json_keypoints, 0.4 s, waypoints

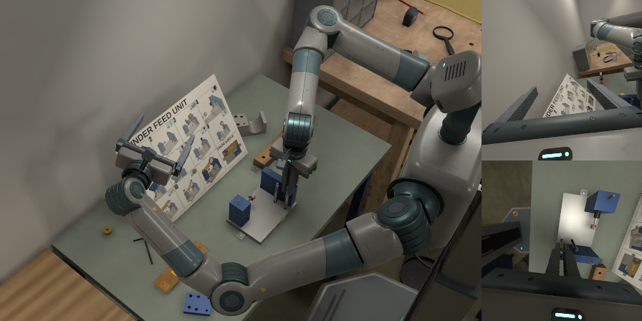R 415 89 115, 0 0 -100, 99 -17 0, 8. L 697 287 393, 24 -96 -17, -95 -20 -23, 128. Camera 72 1131 1487, 28 -59 -76, -88 -48 4
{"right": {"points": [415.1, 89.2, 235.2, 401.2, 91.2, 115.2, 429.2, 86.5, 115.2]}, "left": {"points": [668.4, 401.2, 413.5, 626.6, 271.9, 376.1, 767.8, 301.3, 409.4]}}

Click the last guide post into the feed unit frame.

{"right": {"points": [415.6, 88.7, 228.8, 405.7, 90.2, 108.8, 425.8, 86.8, 108.8]}, "left": {"points": [668.4, 401.1, 413.5, 626.7, 271.8, 375.9, 767.8, 301.2, 409.5]}}
